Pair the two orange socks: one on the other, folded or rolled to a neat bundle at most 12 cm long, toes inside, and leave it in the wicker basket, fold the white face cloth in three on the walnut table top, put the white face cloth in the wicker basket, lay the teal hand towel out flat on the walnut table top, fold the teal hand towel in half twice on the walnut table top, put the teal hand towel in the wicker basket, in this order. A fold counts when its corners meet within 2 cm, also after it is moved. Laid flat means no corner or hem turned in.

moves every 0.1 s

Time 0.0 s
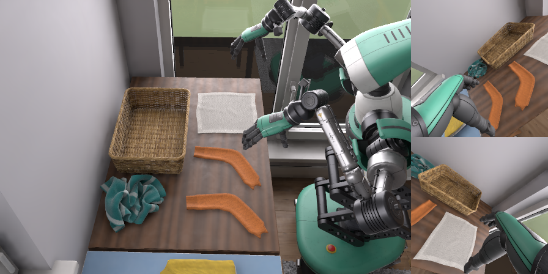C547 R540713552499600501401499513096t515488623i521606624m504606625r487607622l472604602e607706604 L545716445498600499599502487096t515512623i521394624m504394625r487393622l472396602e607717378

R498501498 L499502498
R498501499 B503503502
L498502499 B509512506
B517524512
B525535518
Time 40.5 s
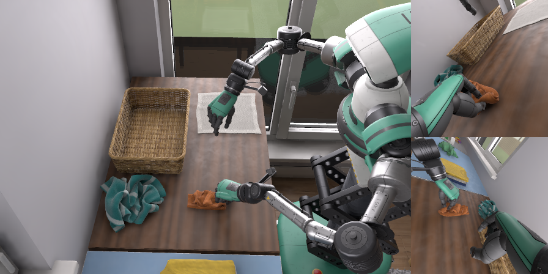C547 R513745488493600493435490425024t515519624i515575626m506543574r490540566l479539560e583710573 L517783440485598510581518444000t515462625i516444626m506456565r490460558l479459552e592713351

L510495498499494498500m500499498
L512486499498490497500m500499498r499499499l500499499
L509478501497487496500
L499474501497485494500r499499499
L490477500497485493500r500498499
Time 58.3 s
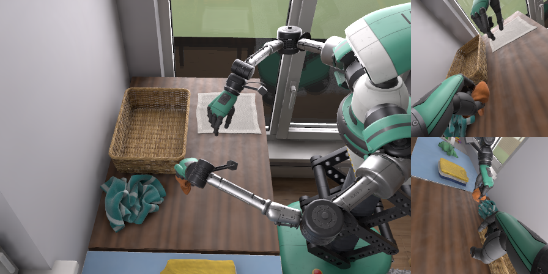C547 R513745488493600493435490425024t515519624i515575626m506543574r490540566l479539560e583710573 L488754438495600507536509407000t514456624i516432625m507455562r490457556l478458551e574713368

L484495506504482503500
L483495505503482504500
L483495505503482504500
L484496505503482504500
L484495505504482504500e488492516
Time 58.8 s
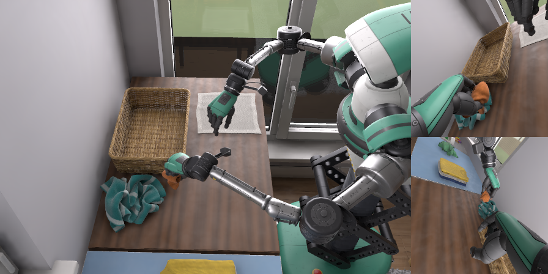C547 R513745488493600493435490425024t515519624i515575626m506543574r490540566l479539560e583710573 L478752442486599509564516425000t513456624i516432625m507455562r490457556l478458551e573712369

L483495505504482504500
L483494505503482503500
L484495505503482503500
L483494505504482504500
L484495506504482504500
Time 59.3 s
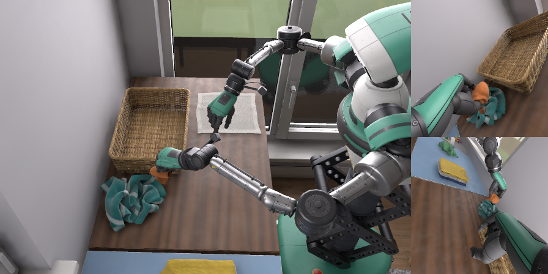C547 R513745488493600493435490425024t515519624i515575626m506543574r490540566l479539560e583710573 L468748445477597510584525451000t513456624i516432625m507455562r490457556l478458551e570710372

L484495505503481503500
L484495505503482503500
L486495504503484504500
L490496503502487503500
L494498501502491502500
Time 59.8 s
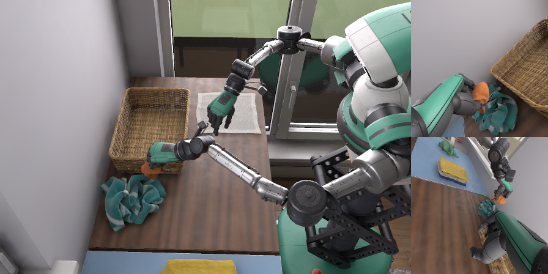C547 R513745488493600493435490425024t515519624i515575626m506543574r490540566l479539560e583710573 L460745448470595507593530477000t512456624i516433625m507455562r490457556l478458551e566710380

L498499500501496501500
hold
hold
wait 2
B504494498
B511484495
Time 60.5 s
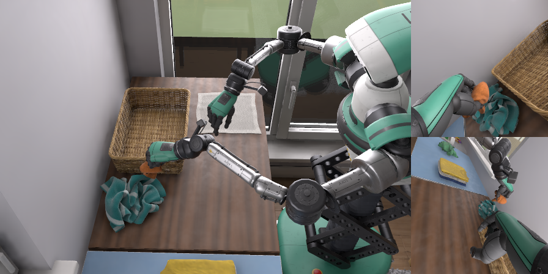C547 R513745488493600493435490425024t515519624i515575626m506543574r490540566l479539560e582710574 L459745449470595507593531479000t512456624i516433625m507455562r490457556l478458551e565710382

B519474493
R498503503500500499500 B525466491
B529461489
B530459488
B527462488
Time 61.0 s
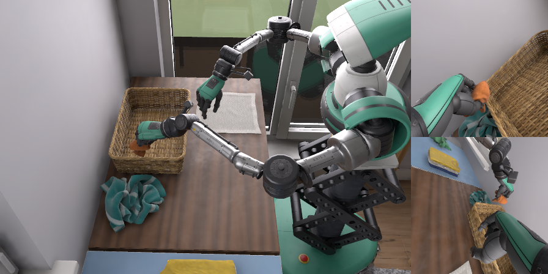C547 R502745512493600494432491427024t515519624i515575626m506543574r490540566l479539560e572710594 L447745474470595507592531476000t512456624i516433625m507455562r490457556l478458551e549710404

L494503499 B522467489
R488508498 B518475493
B513485496
hold
hold
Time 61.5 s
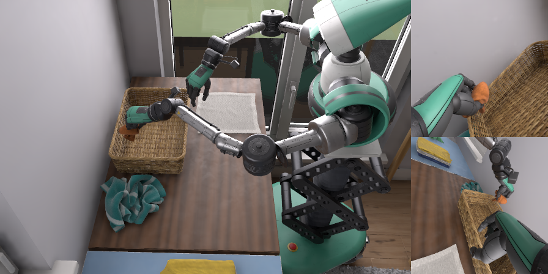C547 R492746527494600494430492429024t515519624i515575626m506543574r490540566l479539560e567710607 L436747491471595508592530473000t512456624i516433625m507455562r490457556l478458551e537710422

hold
hold
hold
hold
hold
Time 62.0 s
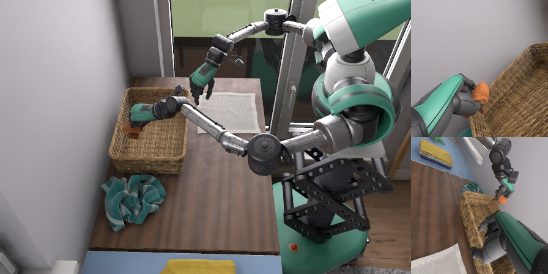C547 R495745528493600493430491429024t515519624i515575626m506543574r490540566l479539560e568710607 L440744491470595508591531474000t512456624i516433625m507455562r490457556l478458551e539710421

hold
hold
R497502499
R499501499 B499500500
L499502500
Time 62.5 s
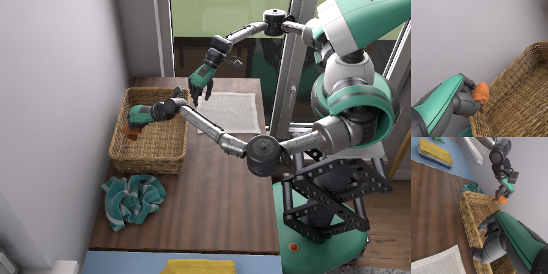C547 R494745526494600494430491429024t515519624i515575626m506543574r490540566l479539560e568710607 L438745490470595508591531474000t512456624i516433625m507455562r490457556l478458551e539710421

L498507500
R499501499 L495515500
L490527500
L486534500
L485537500501499501500
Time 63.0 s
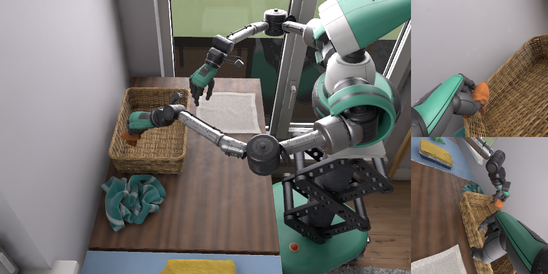C547 R495745526493600494430491429024t515519624i515575626m506543574r490540566l479539560e568710607 L436754491470595508591531474000t512456624i516433625m507455562r490457556l478458551e539714425

L486536500
L487535500500500502500
L488533500500500503500
L492529500501499504500
L495525499501498505500
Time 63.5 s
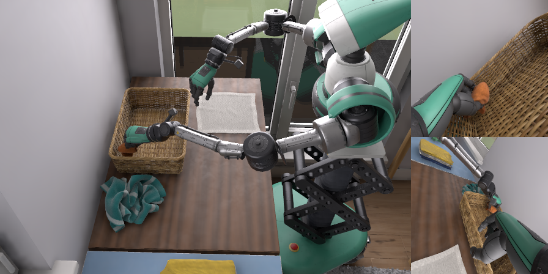C547 R495745527493600494430491429024t515519624i515575626m506543574r490540566l479539560e568710607 L431771491466594509590535475000t512456624i516433625m507455562r490457556l478458551e539721434

L497522499501498506500
L498519500501499506500
L499515500501499504500
L498510499500499503500e502504500
L497506499
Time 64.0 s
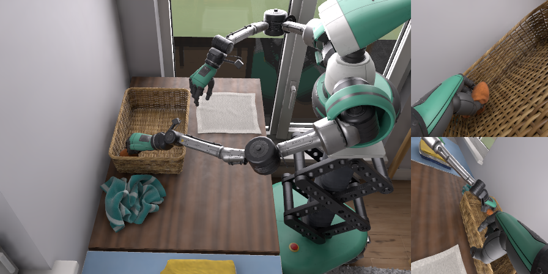C547 R495745526493600494430491429024t515519624i515575626m506543574r490540566l479539560e568710607 L431779491458590509587543478000t512456624i516433625m507455562r490457556l478458551e541727436

L497504499500500500500
hold
L498502499
hold
hold
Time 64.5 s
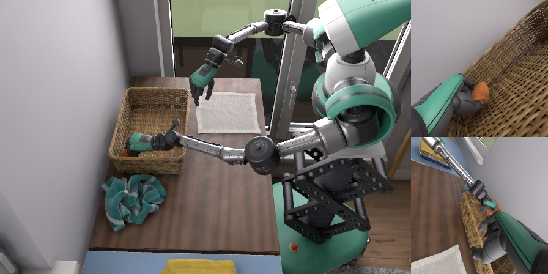C547 R495745526493600494430491429024t515519624i515575626m506543574r490540566l479539560e568710607 L431779491457590509587544478000t512456624i516433625m507455562r490457556l478458551e541727436

hold
hold
L496503499
L494503499
L494503500
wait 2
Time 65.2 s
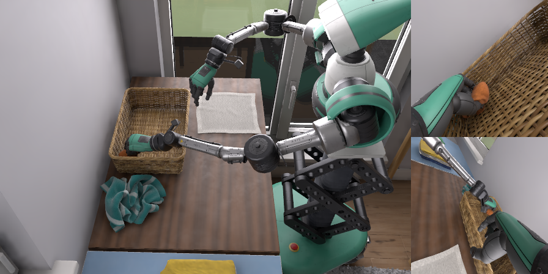C547 R495745527493600494430491429024t515519624i515575626m506543574r490540566l479539560e568710607 L429780491457590509587543478000t512456624i516433625m507455562r490457556l478458551e541726437

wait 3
Lt504488496i501511497
Lt503500499i500504499m500501504r500501502l501501502
Lt503519501i499494500m500501506r500501504l501503504
Lt503527500i499489500m500501508r500502509l501502507
Lt502528499i499488500m499500507
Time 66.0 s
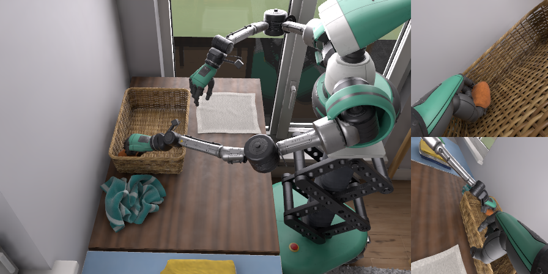C547 R495745526493600494430491429024t515519624i515575626m506543574r490540566l479539560e568710607 L429780491457590509587544478020t515475625i515425625m507456569r490459562l479461556e541726437

Lt500519499i499490500m499500508l500500504
Lt500507500i500497500m500501505r500500502
Lm500501502l500500501
Lt499501501i500502500
Lm500500499
L497502499
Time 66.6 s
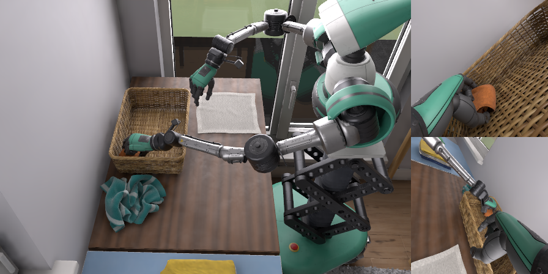C547 R495745527493600494430491429024t515519624i515575626m506543574r490540566l479539560e568710607 L430779491457590509587543478033t515486624i515420625m506457574r490459566l478460559e541726437

L497496499t499501500
L497487499l500501501
L498475499t500499500
L501468499
L506464500
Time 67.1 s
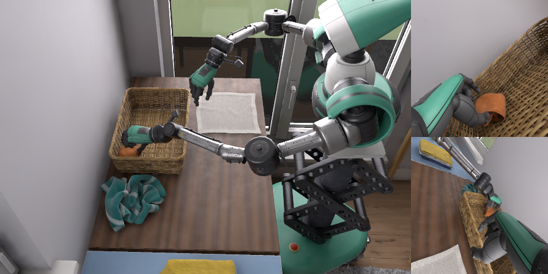C547 R495745526493600494430491429024t515519624i515575626m506543574r490540566l479539560e568710607 L430767491457590509587544478033t515486625i515421625m506457574r490459566l478461560e540723431

L512464499
L518465499e502486474
L521467499e502486476
L522470499e503488479
L519473499e503490484
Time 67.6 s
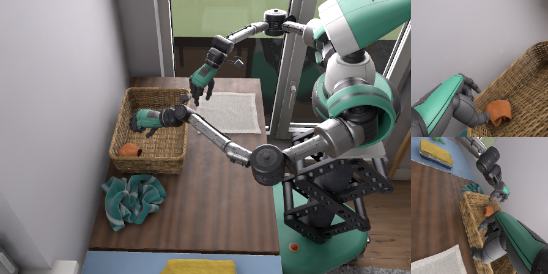C547 R495745526493600494430491429024t515519624i515575626m506543574r490540566l479539560e568710607 L442748491457590509587544478032t515486625i515421625m506457574r490459566l478461560e542717418

L514480499e501491491
L508489499
L503497499
hold
L498502499
hold
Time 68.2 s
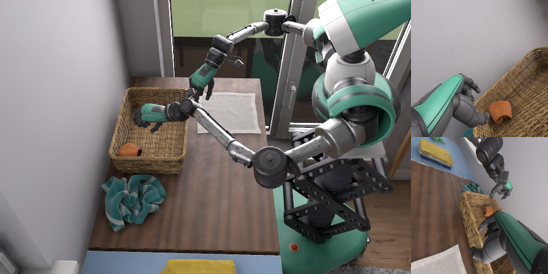C547 R495745526493600494430491429024t515519624i515575626m506543574r490540566l479539560e568710607 L445743491457590509587544478032t515486625i515421625m506457574r490459566l478461560e543715414

B499501500
B491506498
B479513496
B468521493
B462526490
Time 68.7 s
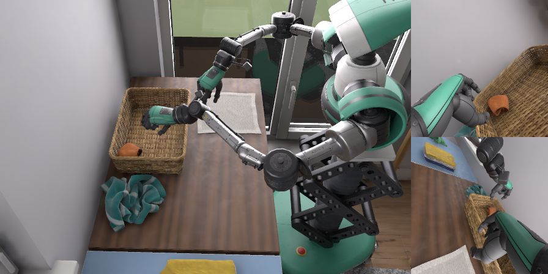C547 R505745522493600493430491430024t515519624i515575626m506543574r490540566l479539560e576710601 L455743487458590509587543476032t515486625i515421625m506457574r490459566l478461560e550715409

B462527489
B466525491
B476521490
B488514491
hold
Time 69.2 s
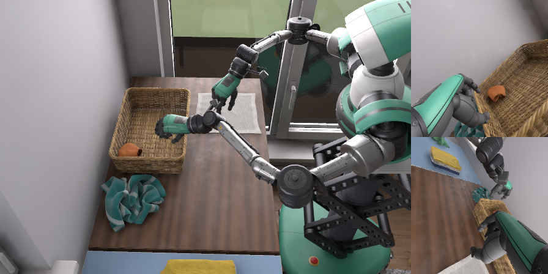C547 R517746513494600494427491432024t515519624i515575626m506543574r490540566l479539560e595710591 L465744479458590511587543474032t515486625i515421625m506457574r490459566l478461560e563715396

hold
hold
hold
hold
hold
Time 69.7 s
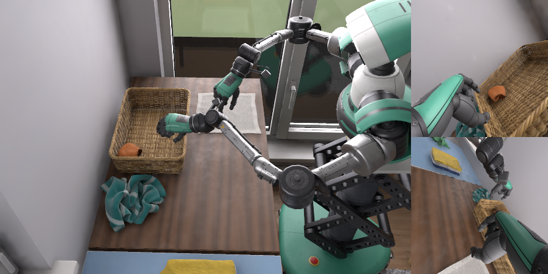C547 R518745513493600494428491432024t515519624i515575626m506543574r490540566l479539560e596710591 L467743480458590510586543474032t515486625i515421625m506457574r490459566l478461560e563715395

hold
hold
hold
R500502506500502500500 L507502504500500499500t500497500i500503500
R499504515500504500500 L513505510500499497500t500495500i500505500
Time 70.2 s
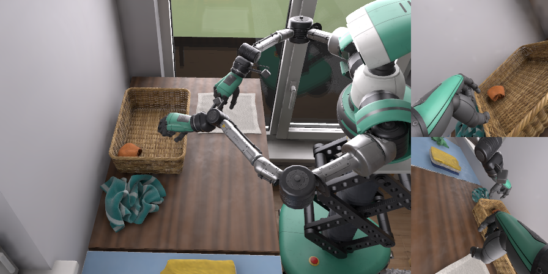C547 R517745516493600494426491433024t515519624i515575626m506543574r490540566l479539560e596710592 L468744481459591510587542474031t515485625i515422625m506457574r490459566l478461560e563715396

R498508529500507500500 L520509520499498495500t500499500i500501500
R497511539501509499500 L526512528498498494500t501495499i501505499m500500499l501499499
R496513546501511499500 L531513533498498493500t500499500i500502500m500499500l501500500
R495513548501512499500 L533514534499498492500t500496500i500505500m500500499l501500499e489501541
R495514549501512499500 L534515534499498491500t500491499i500508499m500500497r500500498l500500498e490500543
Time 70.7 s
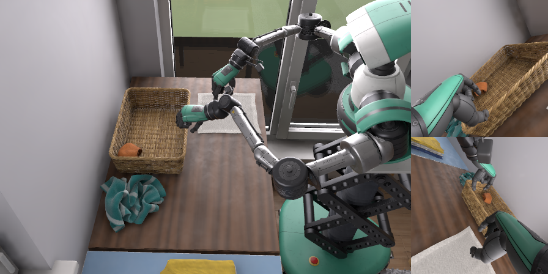C547 R514751539493600496415492448024t515519624i515575626m506543574r490540566l479539560e606710599 L483750498471595507592530477024t515480624i515427625m506456574r490459566l479461559e560717405

R495514549501512499500 L533515534498498491500t500501500i500499500m500500501r500500501l500499500
R496514549501512499500 L533515534498498491500t500502500l500500501
R496514549501512499500 L533515534498498492500m500500502
R495513549500512499500 L533515534498498492500
R495513548501511499500e508498503 L533515534499498492500t500501500e500501552
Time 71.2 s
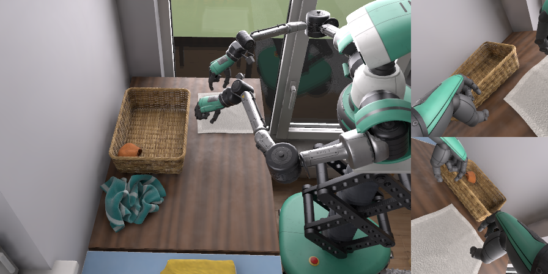C547 R511758567495600497405494468024t515519624i515575626m506543574r490540566l479539560e616709603 L501758517486599502597514480025t515480624i515425625m506456574r490459566l479461560e558720421

R495515546501511499500 L531517532499498492500e502500551
R496519541501510499500 L528520528499498493500
R498527529501508499500 L521527520499499495500
R500531517501505500500 L513531512499499497500
R501528506 L507529504
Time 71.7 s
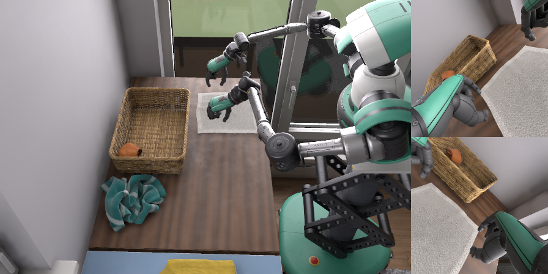C547 R508771584496600499402496481024t515519624i515575626m506543574r490540566l479539560e618711604 L512771530496600500598504482025t515481624i515425625m506456574r490459566l479461560e560724435

R501521499 L503522499
R501511497 L501512498501500500500
hold
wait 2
R502500497
L502500497
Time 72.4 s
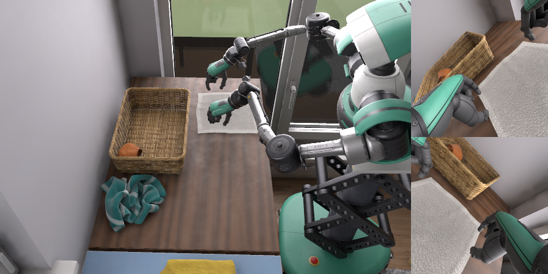C547 R508775584495600499402495481024t515519624i515575626m506543574r490540566l479539560e617712603 L512775530496600501598504482025t515481624i515425625m506456574r490459566l479461560e561726436

R502500497 L503499497
R502499497 L504499497
L504499498
R502499497
hold
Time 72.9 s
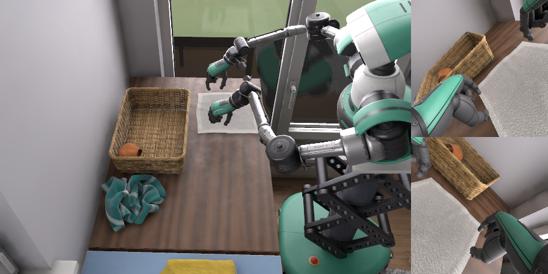C547 R508775584495600499402495481024t515519624i515575626m506543574r490540566l479539560e617712603 L513775529496600501598504483025t515481624i515425625m506456574r490459566l479461560e561727436

hold
L501501498
R501507497 L499508497
R501515496 L497516497
R501520496500500499500 L495521497
R500521496 L495521497
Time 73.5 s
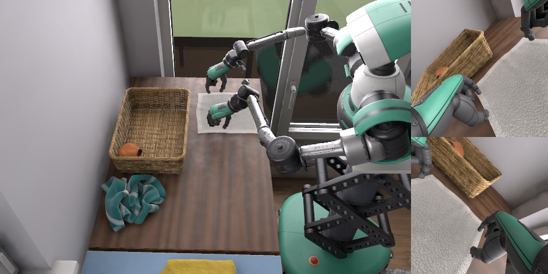C547 R508780584496600499402496481024t515519624i515575626m506543574r490540566l479539560e616714602 L511780529496600501598504482025t515481624i515425625m506456574r490459566l479461560e562729436

R501516496 L498516497
R502509497 L500509498
R503507497 L501506498
hold
Ri500500499 Lt501498500i500501500r500500499
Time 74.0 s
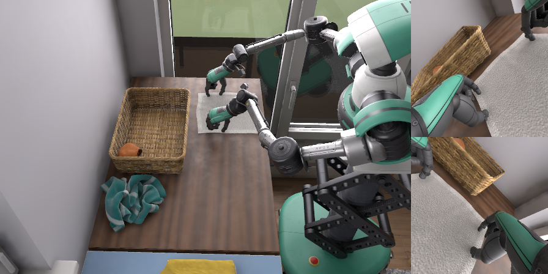C547 R508784583496600499402496482024t514519624i515575626m506543574r490540566l479539560e615716601 L511784529496600501598504482025t514480624i515425625m506456574r490459566l479461560e563730437

L500506497t501494499i500506499m500500498r500500498l500500498
Rt501500500i499499499 Lt502490499i501510499m500500497r500500497l501500497
R502506497 Li501508499m500500497r500500497
Rt501502500i500499500 Lt501494500i500503500m500500497r500500497l501499497
Rt501507500i501495500m500500498r500501498l500500499 Lm500500497r500500497
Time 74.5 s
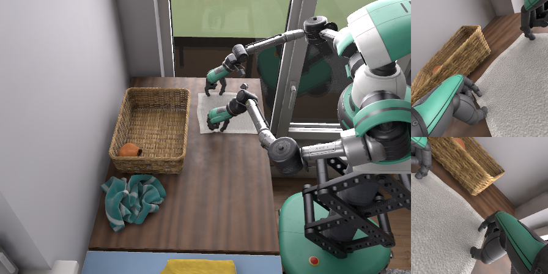C547 R508784583496600499402496482024t514519624i515574625m506543575r490540566l479539560e615716601 L511784529496600501598504482014t515474623i516433624m506456570r490460562l479461556e563730437

Rt501511499i501491499m500500497r500500497l501500497 Lt500499501i499499501m500500497r500500497l500500498
Ri501491499m500500497 Lr500499498l500499498
Rt501508499i500495500m500500497r500500497 Lm500499500r500499500l500499500
Rt501509498i500494499m500500497r500500497l500500498 Lt500495499i500504499m500500502r500500501l500500501
Rt502516496i502487496m500500497l500500498 Lt501487497i501512497m500500501
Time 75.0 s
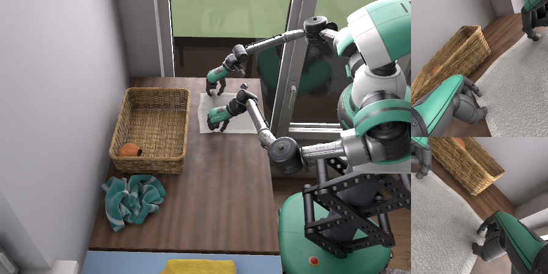C547 R508784583496600499402496482008t515530623i516564624m506543569r490540562l479539556e615716601 L511784529496600501598504482013t515473624i515433625m506456569r490459561l479460555e563730437

Rt502519494i502483494m500500497r500500497l500500498 Lt502480494i503519494m500500499r500499498l500500499
R502505498t502516495i502485495m500500497l501501498 Lt502480494i503518494m500500497r500500497l500499498
R502504498t501511497m500500497r500501497l500501498 L500504497t501486495i502513495m500500497
R502505498t501511497m500500497l500501498 Lm500500497r499499497l500499498
Rt501512496i502488496r500501498l500501498 L500505497t501487496i501512496m500500497l500499498
